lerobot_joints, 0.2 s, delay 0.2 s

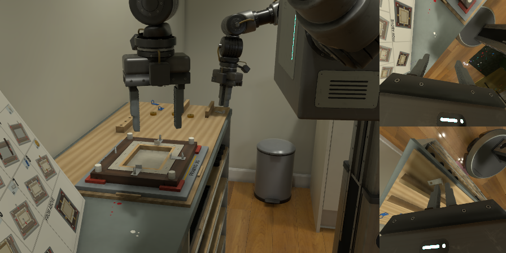R joints 94 105 -110 119 -69 -4 54, 253 -567 49, 9 11 -99, -75 66 0, 13. L joints 129 37 -119 135 -66 19 110, 396 250 236, 0 0 -100, -96 -28 0, 64. Torso joints 801. Base. Camera 300 968 472, 5 -95 -32, -100 -5 1
{"right_j1.pos": 93.8, "right_j2.pos": 104.7, "right_j3.pos": -110.0, "right_j4.pos": 119.0, "right_j5.pos": -69.4, "right_j6.pos": -3.8, "right_j7.pos": 54.0, "right_grip.pos": 12, "left_j1.pos": 129.3, "left_j2.pos": 37.3, "left_j3.pos": -119.0, "left_j4.pos": 134.9, "left_j5.pos": -65.9, "left_j6.pos": 19.4, "left_j7.pos": 110.3, "left_grip.pos": 58, "t1.pos": 801.3, "forward.pos": 0.0, "left.pos": 0.0, "turn_left.pos": 0.0}

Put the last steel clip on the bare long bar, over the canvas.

{"right_j1.pos": 92.1, "right_j2.pos": 103.3, "right_j3.pos": -114.3, "right_j4.pos": 117.1, "right_j5.pos": -63.5, "right_j6.pos": -5.3, "right_j7.pos": 52.5, "right_grip.pos": 12, "left_j1.pos": 129.3, "left_j2.pos": 37.4, "left_j3.pos": -119.0, "left_j4.pos": 135.0, "left_j5.pos": -65.9, "left_j6.pos": 19.4, "left_j7.pos": 110.3, "left_grip.pos": 58, "t1.pos": 801.3, "forward.pos": 0.0, "left.pos": -0.1, "turn_left.pos": 0.0}
